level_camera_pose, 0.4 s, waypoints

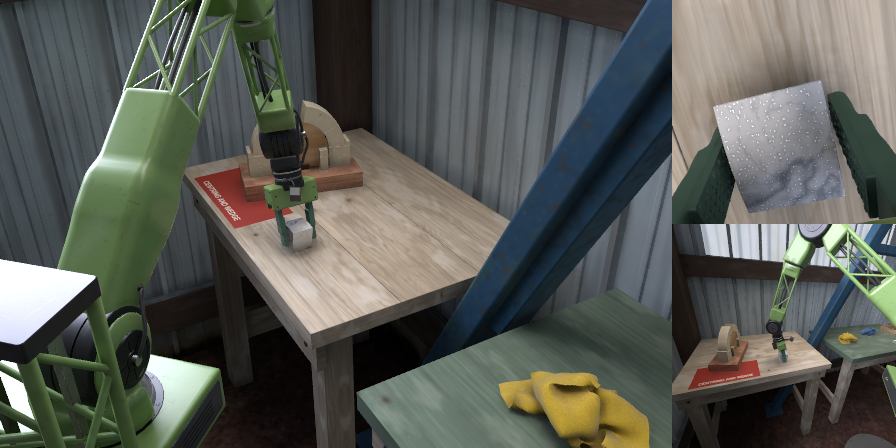R -114 793 1340, 11 97 -22, -88 0 -47, 59. Base. Camera 815, -2 49 87, 100 4 0
R472698585511597478412500453059 B500500500

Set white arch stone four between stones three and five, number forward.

R472698585511597478412500452039
